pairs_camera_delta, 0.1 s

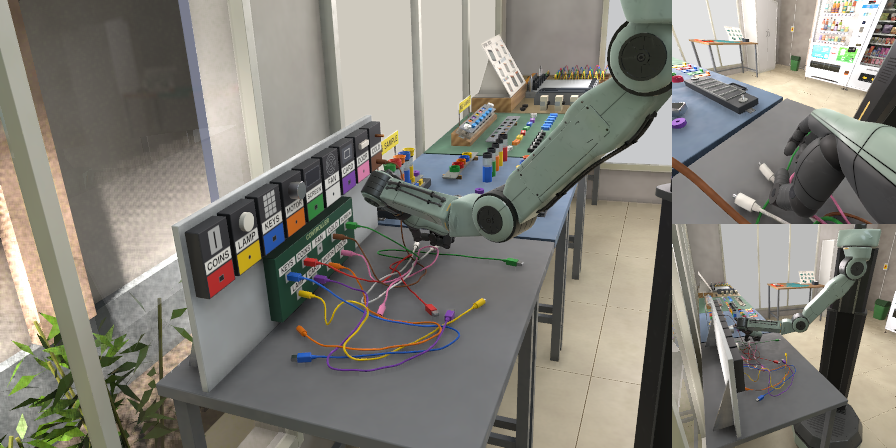R 262 43 1645, 16 62 77, 98 -1 -19, 13, tips 22 34 129, 23 79 130, 8 53 90, -13 48 79. Base. Camera 1550, -8 -93 -36

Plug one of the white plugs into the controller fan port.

position x=-1 y=+0 z=+5 rotation rx=+0.2 ry=-0.4 rz=+1.0 grip=+1 thumb thumb_x=+0 thumb_y=+0 thumb_z=+0 index index_x=+0 index_y=+0 index_z=+0 middle middle_x=+0 middle_y=+0 middle_z=+0 ring ring_x=+0 ring_y=+0 ring_z=+0 | base forward=+0 left=+0 turn_left=+0.0
